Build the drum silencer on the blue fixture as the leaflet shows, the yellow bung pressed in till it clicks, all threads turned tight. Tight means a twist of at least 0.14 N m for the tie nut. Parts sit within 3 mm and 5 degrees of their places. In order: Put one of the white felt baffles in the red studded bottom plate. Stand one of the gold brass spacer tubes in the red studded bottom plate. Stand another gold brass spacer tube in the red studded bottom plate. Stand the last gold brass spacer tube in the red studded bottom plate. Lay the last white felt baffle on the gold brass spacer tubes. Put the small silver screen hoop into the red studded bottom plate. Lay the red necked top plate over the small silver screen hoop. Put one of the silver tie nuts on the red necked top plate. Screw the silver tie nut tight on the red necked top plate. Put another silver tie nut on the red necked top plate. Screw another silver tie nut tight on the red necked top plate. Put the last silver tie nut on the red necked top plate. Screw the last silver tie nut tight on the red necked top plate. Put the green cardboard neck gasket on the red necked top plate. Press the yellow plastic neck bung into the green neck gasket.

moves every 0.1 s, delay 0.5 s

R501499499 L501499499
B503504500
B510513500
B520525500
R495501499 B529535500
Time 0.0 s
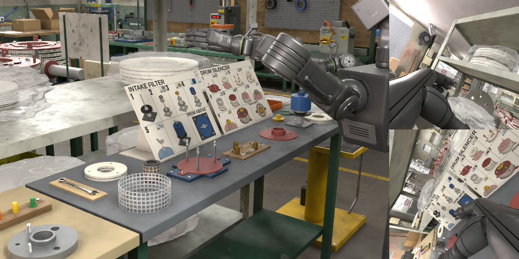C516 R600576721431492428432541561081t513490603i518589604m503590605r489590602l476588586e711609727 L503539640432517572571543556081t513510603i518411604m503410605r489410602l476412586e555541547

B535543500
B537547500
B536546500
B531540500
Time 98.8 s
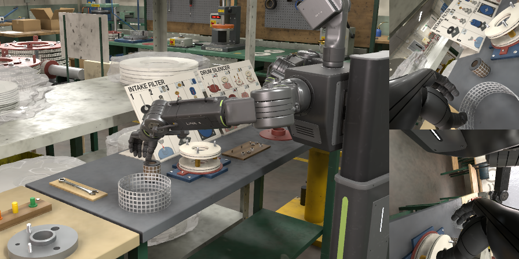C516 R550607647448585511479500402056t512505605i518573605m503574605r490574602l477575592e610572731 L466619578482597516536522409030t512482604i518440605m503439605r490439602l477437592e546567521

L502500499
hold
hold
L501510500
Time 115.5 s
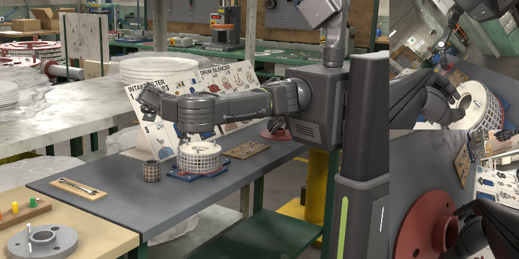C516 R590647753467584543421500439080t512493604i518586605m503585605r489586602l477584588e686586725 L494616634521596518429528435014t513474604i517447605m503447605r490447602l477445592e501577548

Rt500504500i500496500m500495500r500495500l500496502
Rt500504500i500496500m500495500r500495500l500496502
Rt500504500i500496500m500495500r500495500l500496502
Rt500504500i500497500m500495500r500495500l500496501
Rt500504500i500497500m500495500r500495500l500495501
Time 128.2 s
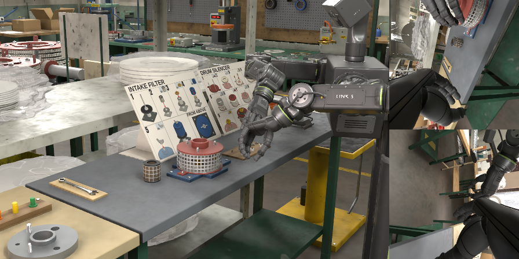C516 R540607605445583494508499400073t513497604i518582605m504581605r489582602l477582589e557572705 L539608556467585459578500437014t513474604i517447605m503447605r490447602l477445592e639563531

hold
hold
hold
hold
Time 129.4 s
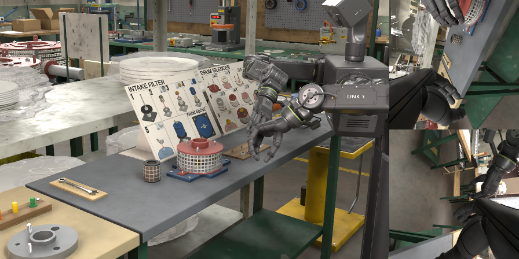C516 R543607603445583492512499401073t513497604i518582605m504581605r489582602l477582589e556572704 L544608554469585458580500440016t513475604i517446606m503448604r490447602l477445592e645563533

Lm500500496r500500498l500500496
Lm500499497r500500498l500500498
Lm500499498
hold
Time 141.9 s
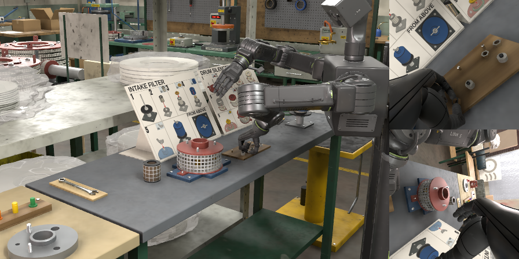C516 R526595700448584514473500404073t513497604i518582605m504581605r489582602l477582589e594572776 L550652687500600500581500441003t515473590i516451591m505463559r492467553l482467548e544581607

L501496499
L501491499
L501486499r500499499
L500481498
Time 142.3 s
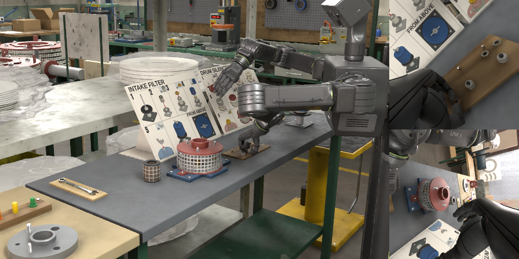C516 R526595700448584514473500404073t513497604i518582605m504581605r489582602l477582589e594572776 L550652687500600500580500441003t515473590i515451591m505463555r492467550l482467545e544581607

L497473494500497500500e500480493
L492466486500493500500e501473488
L484462475500487500500e503458482
L477462464500482500500e507446477
L472465456500478500500e511441474
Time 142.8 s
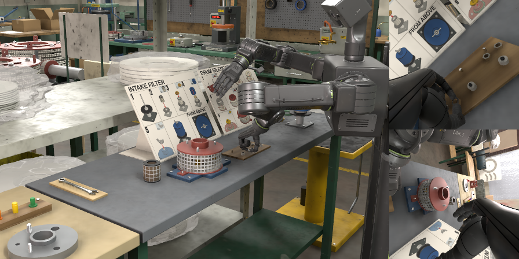C516 R526595700448584514473500404073t513497604i518582605m504581605r489582602l477582589e594572776 L550649687500600500581500441003t515473590i515451591m505463554r492465549l482466544e544580606

L470467452500476500500e514445472
L468469452500474500500e515456471
L466471453499474500500e517459473
L464472454499474500500e517467475
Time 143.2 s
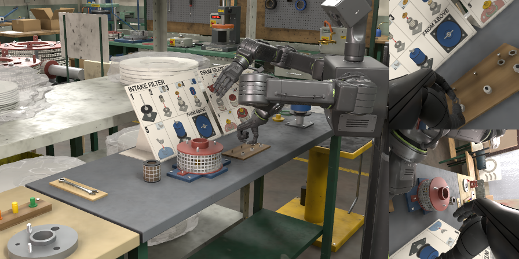C516 R526595700448584514473500404073t513497604i518582605m504581605r489582602l477582589e594572776 L548641684500600500584500445003t515473590i515451591m505463554r492465549l482466544e544573603

L461474455499474500500e515475475
L458478456499474500500e512485475
L455484456500474500500e509494478
L452492456500474500500e505501481
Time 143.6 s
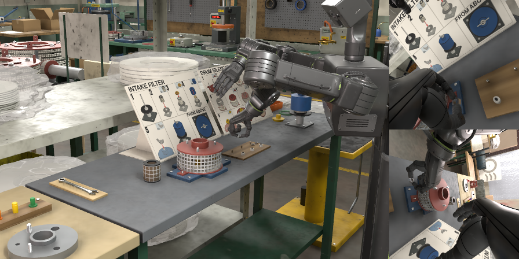C516 R526595700448584514473500404073t513497604i518582605m504581605r489582602l477582589e594572776 L538630670500600501595500470003t515473590i515451591m505463554r492465549l482466544e547556595

L451500455500475500500e502507485
L451508456499476501500e499511488
L454514457499478501500e497514492
L462516464499482501500
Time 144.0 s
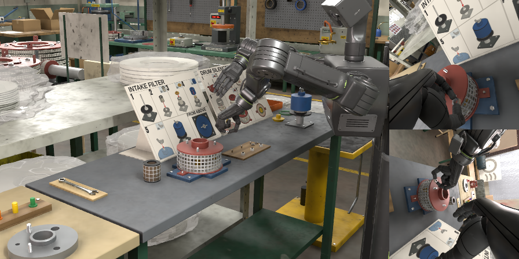C516 R526595700448584514473500404073t513497604i518582605m504581605r489582602l477582589e594572776 L526622656500600500600500496003t515473590i515451591m505463554r492465549l482466544e552548586

L471515471499486501500
L483510482500491501500
L492506490
hold
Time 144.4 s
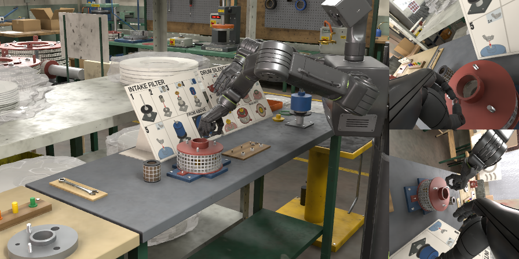C516 R526595700448584514473500404073t513497604i518582605m504581605r489582602l477582589e594572776 L511622643501600501598499522003t515473590i515451591m505463554r492465549l482466544e553549580

hold
hold
L502501501
L503503502
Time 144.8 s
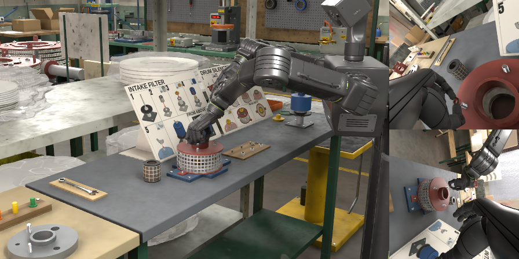C516 R526595700448584514473500404073t513497604i518582605m504581605r489582602l477582589e594572776 L502627635500600500593500536003t515473590i515451591m505463554r492465549l482466544e553552579

L503505503
L503506502
L502507501
L502506500
L501504499
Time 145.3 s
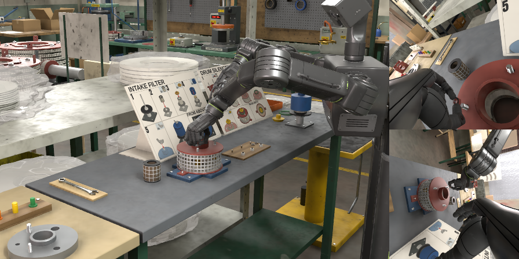C516 R526595700448584514473500404073t513497604i518582605m504581605r489582602l477582589e594572776 L501627634500600500593500537003t515473590i515451591m505463554r492465549l482466544e552553579

hold
hold
hold
L501502500t499495498i501505497r500499500
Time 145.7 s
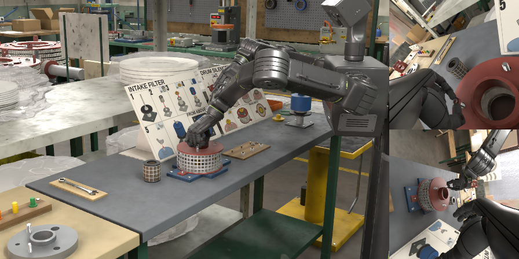C516 R526595700448584514473500404073t513497604i518582605m504581605r489582602l477582589e594572776 L502629635500600500593500537003t515473590i515451591m505463554r492465549l482466544e552554579

L501504500t500492497i502508496r500499499
L501504500
L501503499500502500500i502509496m500499499l500499499
L501502499500513500500i501509495
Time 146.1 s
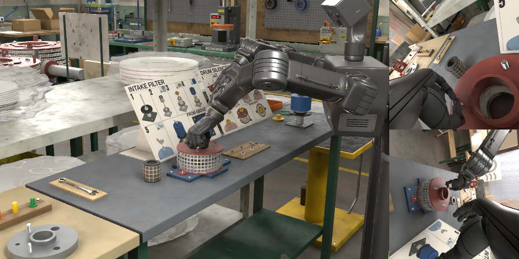C516 R526595700448584514473500404073t513497604i518582605m504581605r489582602l477582589e594572776 L502630635500600500593500537003t515473590i515451591m505463554r492465549l482466544e552555580

L500501500500526500500
L500501500500537500500e510510470
L500501499500542500500
L500501499500545500500
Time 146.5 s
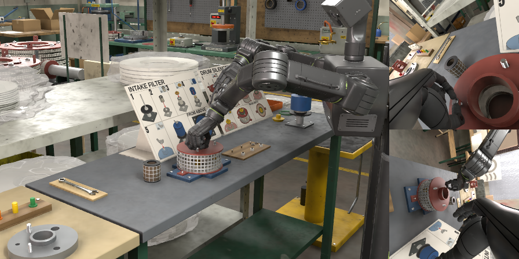C516 R526595700448584514473500404073t513497604i518582605m504581605r489582602l477582589e594572776 L502631635500600500593500537003t514472590i516451592m505463554r492464548l482466544e551555580

L500501499500545500500
L500501500500546500500e512515472
L501501499500546501500
L501501499501546501500
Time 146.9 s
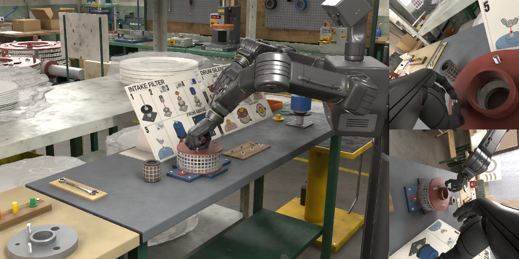C516 R526595700448584514473500404073t513497604i518582605m504581605r489582602l477582589e594572776 L502631635500600500598500518003t514472590i517451592m505462553r492464548l481465543e553556575

L500500499501543501500
L500500499501532501500
hold
L500500499501509501500
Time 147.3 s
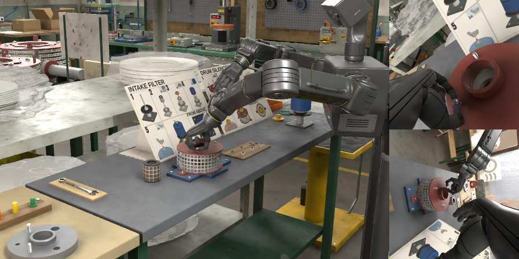C516 R526595700448584514473500404073t513497604i518582605m504581605r489582602l477582589e594572776 L502631635501600500596499472003t514473590i517451591m505462553r492464548l481465543e557559566

hold
L501500499
hold
Lt501494498i500507497
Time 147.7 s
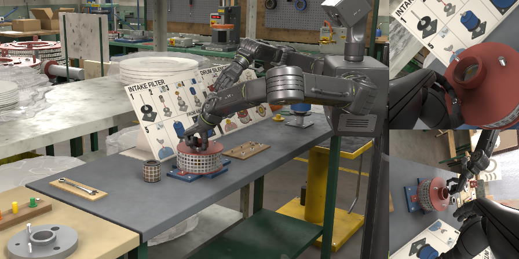C516 R526595700448584514473500404073t513497604i518582605m504581605r489582602l477582589e594572776 L501632635501600499577499436003t514472590i516451592m505462553r492464548l481465543e559562562

Lt500498499i500503499
Lt500501500i500499500
Lt500502500
Lt500502500i500498500
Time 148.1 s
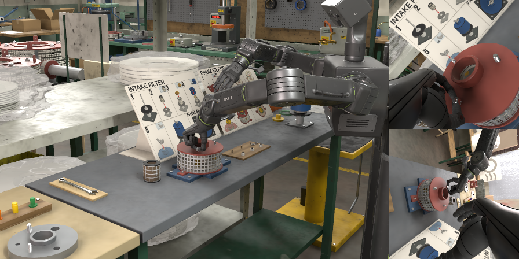C516 R526595700448584514473500404073t513497604i518582605m504581605r489582602l477582589e594572776 L501632635500600500569500427003t515472590i517451592m505462553r492464548l481465543e559563561

Lt500503500i500498500
Li500498500
Lt500501500
L502499500499497500500i500498500m500501504r500501503l500500502
L503500500497483501500i499498499m500502506l501502504e498502502
L503500500495467502500m500501506l501503504e494508506
L502499501493451504500m500500505r500502503l500501504
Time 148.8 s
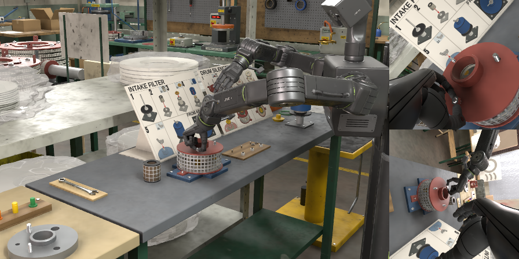C516 R526595700448584514473500404073t513497604i518582605m504581605r489582602l477582589e594572776 L501632635500600500569500427007t515474590i516448592m505462553r492464548l481465543e559563561

L500497501491439505500i499500500r500502503
L500496502489431506500m500500502l500500502e474489553
L500496503488427504500r500500502e473472576
L501496502488436503500t500496500i500504500m500500501r500499502l501501501e479464580
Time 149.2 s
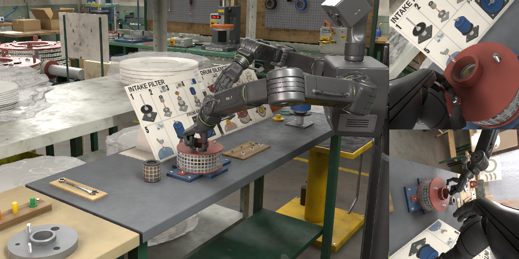C516 R526595700448584514473500404073t513497604i518582605m504581605r489582602l477582589e594572776 L502632635500600499572499430008t515475590i516446592m505463556r492465550l482465545e559562561

L501495501491457502500t501495498i501505498e488469562
L501496499494487502500t500500501i500501500e498477531
L500497498497520501500t500499499i500502499e506486496
L500499498499546500500t501490495i502510495m500500498r500500498l500499499e511500465
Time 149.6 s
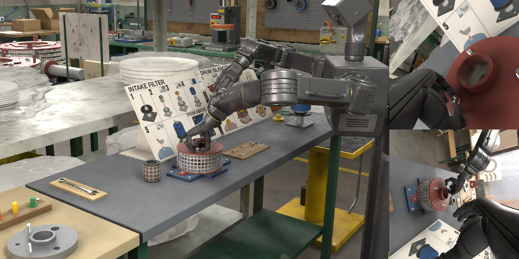C516 R526595700448584515473500404073t513497604i518582605m504581605r489582602l477582589e594572776 L502632635502600491598496479009t515475590i515445591m505463561r492467553l482467549e554564568

L501499498500563500500t502481489i504518489m500500497l500500498e516512444
L501499498500571500500t502480488r500500497e519520438
L501499498501574501500t502481489i503516491m500500497l501500498e521523442
L501499498501556501500t501489495i502510496m500500499r500500499l500500499
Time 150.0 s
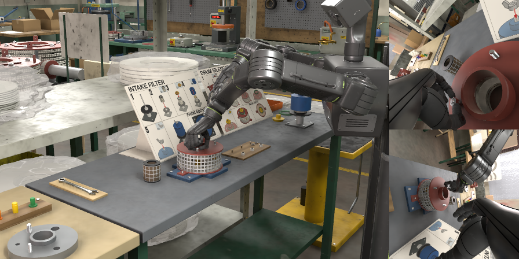C516 R526595700448584514473500404073t513497604i518582605m504581605r489582602l477582589e594572776 L502632635506598483595499531004t515473590i515449590m505464562r492466555l482468550e550554587

L501500498501515502500t500499499i500501499m500500501r500500501l500500501
L500500498500473502500t500502499i500500499
L500500498500444501500t499503500i499499499e483503530
L501499500500431501500i500499499e478497548
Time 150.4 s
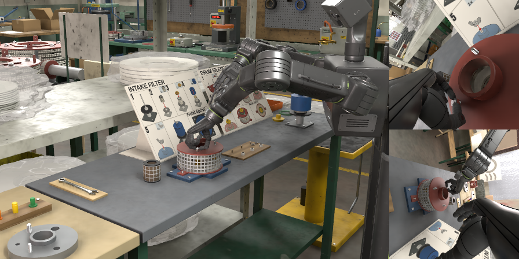C516 R526595700448584514473500404073t513497604i518582605m504581605r489582602l477582589e594572776 L502631635497598481598498478003t515472590i515450590m505464560r492466553l482467548e553555575

L501499501500427501500i500499500e479483564
L502498501499436502500t500498500i500500501m500500503r500500502l500500502e485474566
L501497501499457502500t501488495i501508497m500500501r500500501l500499500e492475552
L501497500499487502500t502480489i503516491m500500498r500499498l500499498
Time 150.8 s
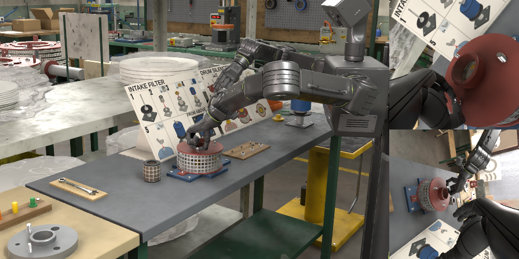C516 R526595700448584514473500404073t513497604i518582605m504581605r489582602l477582589e594572776 L502631635491598483585499447003t515472590i516449590m505464559r492467553l482467548e556559567

L500498499499520501500t503479487i504517489r500500497e506488493
L501498499500546500500t503482489i503515491m500500497e511503461
L501498499500563500500t503482490i503514492m500500497r500500498l501500498e515519441
L501498498500571500500t502485492i502512494r500500498
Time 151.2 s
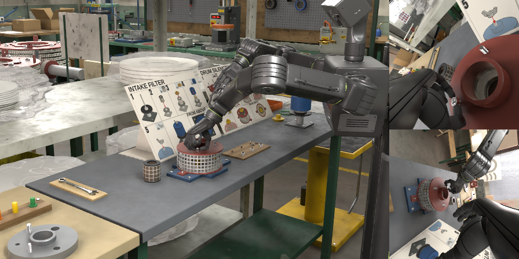C516 R526595700448584515473500404073t513497604i518582605m504581605r489582602l477582589e594572776 L502632635504598482599498516006t515475590i515448590m505464560r492467554l482467549e550556582

L501499498500575500500t502488493i502509495m500500497r500500498l500500498e521523441
L501499499500556501500t501493496i500505497m500500499r500500499l500500499e516522458
L501499499501515502500t501500500i497501499m500500501r500500501l500500501
L500499499501473502500t500502501i498500500m500500502
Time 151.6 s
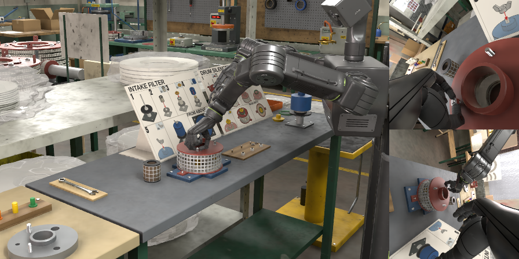C516 R526595700448584514473500404073t513497604i518582605m504581605r489582602l477582589e594572776 L502632635503598481599500514003t514472590i515450590m506464558r492466552l482466547e551552584

L500499499501445501500t500503501i499499500e482505532
L501499501500431501500t500503500i500498500e478493549
L501499501499427501500t500503500i500498500e479476568
L502498501499435501500t501496499i500502500m500500505r499500504l500501504e485469570
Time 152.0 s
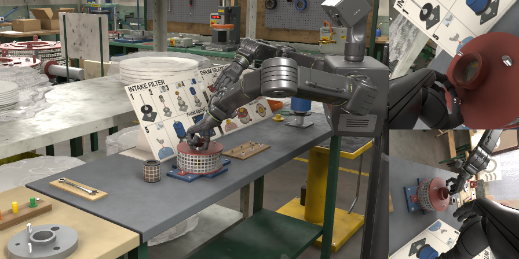C516 R526595700448584514473500404073t513497604i518582605m504581605r489582602l477582589e594572776 L502632635491598483584498445002t514471590i517450591m506463555r492466550l482466545e556558567

Lt501490496i500507497m500500504r499500503l500501502e492472554
L501497500499487502500t502483492i502513493m500500501r500499500l500499500
L500497499499520501500t503480489i504516490m500500497r500500498l501500498e506487493
L500498499500547501500t503483490i503515491r500500498l501500498e510504462
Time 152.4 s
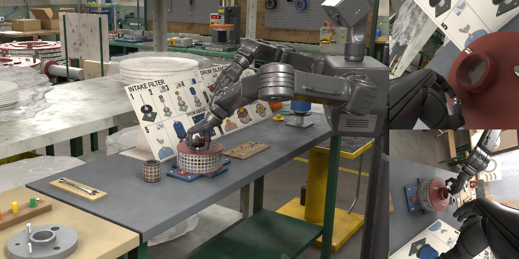C516 R526595700448584514473500404073t513497604i518582605m504581605r489582602l477582589e594572776 L502632635498598482598499479006t514474591i515448591m506464557r492466551l482466546e553561572

L500498499500563500500t502485492i503512493m500500497r500500498l500500498e515521439
L500498498500571500500t501488493i502510494m500500497r500500498l500500498
L501498498500574501500t501490495i502508496r500500498e521526440
L500498498500556502500t500494497i501505498r500500499e517520458
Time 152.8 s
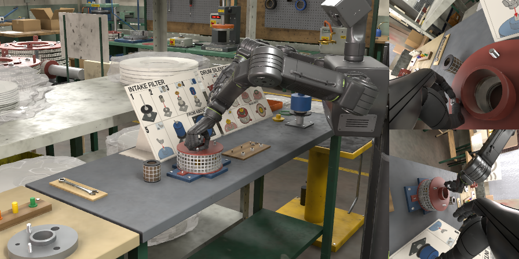C516 R526595700448584514473500404073t513497604i518582605m504581605r489582602l477582589e594572776 L502632635507598483595499531002t514472590i515450591m506464561r491466554l482467549e550553588

L500498499501515502500t500499500i500501500m500500502r500500501l500500501
L500498499501473501500t500501500i499500500m500500502
L501498500501445501500t500502500i500499500e482504532
L501499501500432501500t500502499i500498499e478492550
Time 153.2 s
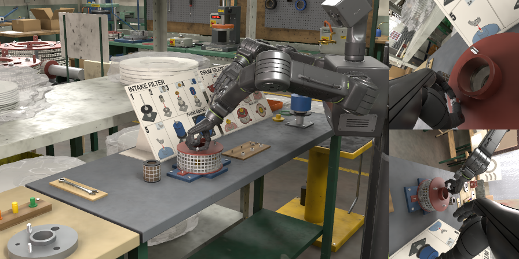C516 R526595700448584514473500404073t513497604i518582605m504581605r489582602l477582589e594572776 L502632635497598482598499478001t515471590i515450591m506464556r492466551l482467546e553556574

L501499501499427501500t500502500i500498499e479476568
L501498501499435501500t500498499i500501500m500500505r500500505l500500504e485469570
Lt500493498i501505499m500500504r500500504l500500503e492473554
L501497500499487502500t501487494i502511495m500500501r500499501l500500501
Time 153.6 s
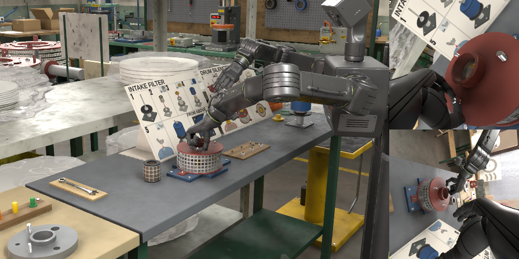C516 R526595700448584514473500404073t513497604i518582605m504581605r489582602l477582589e594572776 L502632635490598484582499443003t515471591i515449592m506464556r492466550l482467546e556561566

L501498498499520501500t502483491i503515492m500500497r500500497l501500498e506488493
L501498498500547500500t502485492i502512493e510505462
L501498498500563500500t501488494i502509495m500500497r500500498l501499498e515521439
L501498498500571500500t501489494m500500497r500500498l500500498
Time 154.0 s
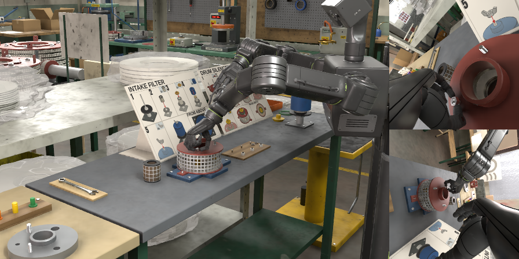C516 R526595700448584515473500404073t513497604i518582605m504581605r489582602l477582589e594572776 L502632635504598482599498516006t515474591i515447591m506464558r492467552l482467547e550556582

L501498498500574501500t501491495i499507496r500500498l500500498e521526440
L500498498501556501500t500495498i500504498m500500499r500500499l500500499
L500498499501515502500t499500500i501501499m500500502r500500501l500500501
L500498499501474502500t499502501i501500500m500500502
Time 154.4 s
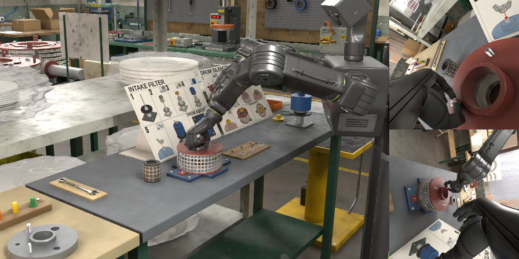C516 R526595700448584514473500404073t513497604i518582605m504581605r489582602l477582589e594572776 L502632635503598481599500514002t515471590i516451591m506464558r492466552l482467547e551552585

L501498500501445501500i501499500
L501499501500432501500t500503500i501499500e478496548
L501499501500427501500i501498500e479479567
L502499501499435501500t500498499i498500500m500500505r500500504l500501504e485470570
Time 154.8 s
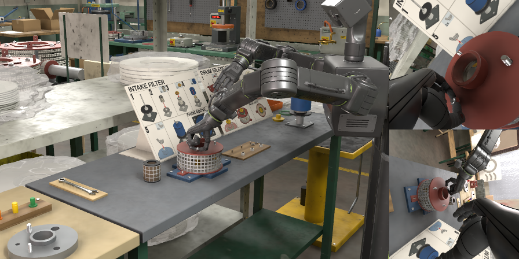C516 R526595700448584514473500404073t513497604i518582605m504581605r489582602l477582589e594572776 L502632635491598483584498445002t516471590i515450591m506464555r492466550l482467545e556559567

L501497500499456502500t500493497i499505498m500500504r500500503l500500503e492473554
L501497500498487502500t501487494i500510495m500499501r499499500l500499500e500480526
L500497498499520501500t501483491i502514492m500500497r500500497l501500498
L501498498500547500500t502485493i502511494l501500498e510505461
